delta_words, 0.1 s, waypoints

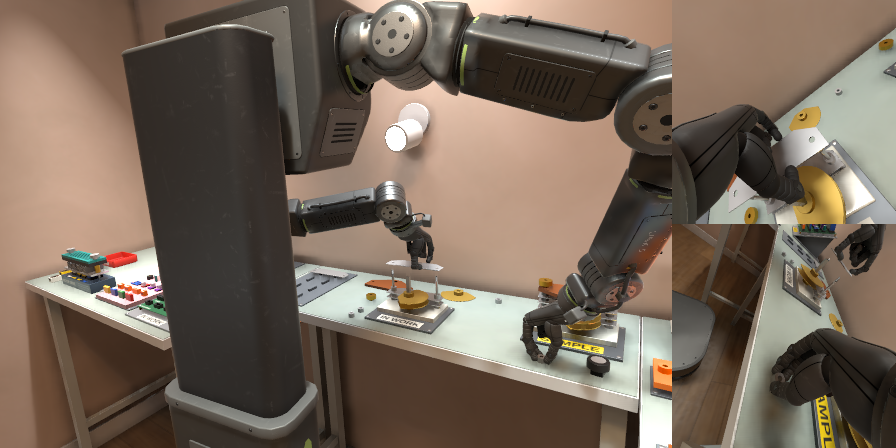R 344 412 673, 0 100 1, -52 0 86, 7, tips 12 29 104, 20 47 105, 5 48 105, -8 36 47, -18 35 42. L 187 313 924, 7 100 -5, -59 0 -81, 23, tips 13 -14 91, 14 -63 92, 5 -38 53, -9 -35 47, -18 -35 43. Base. Camera 425, -2 20 98, 100 8 0

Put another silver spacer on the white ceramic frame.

R left 1 tipaway 0 close 7t501510497i499495498m500497499r500499501l500500500 L left 2 down 12 away 1 tipnear 1 ccw 1 tipright 1 close 15t500494499i501506498m500500500r500500500l501501501 B500500500
